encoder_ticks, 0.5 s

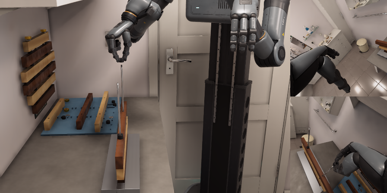R joints 10 40 -27 132 10 -96 72, 507 -210 378, 7 12 -99, 89 -45 1, 5, tips 16 31 124, 25 60 125, 6 45 67, -13 41 60. L joints 21 8 -12 128 -10 -115 30, 509 216 464, 0 0 -100, -94 -33 0, 96, tips 17 13 122, 29 -106 123, 6 -107 125, -18 -107 121. Torso joints 896. Camera 1424 490 627, -79 -51 -33, -54 84 -2
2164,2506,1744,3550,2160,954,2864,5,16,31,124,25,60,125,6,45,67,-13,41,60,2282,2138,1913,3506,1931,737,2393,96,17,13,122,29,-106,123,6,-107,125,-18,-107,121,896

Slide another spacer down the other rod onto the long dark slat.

2150,2504,1738,3536,2151,979,2866,0,18,38,122,25,53,123,6,45,67,-13,41,60,2282,2138,1914,3506,1932,737,2393,96,17,13,122,29,-106,123,6,-107,125,-18,-107,121,896
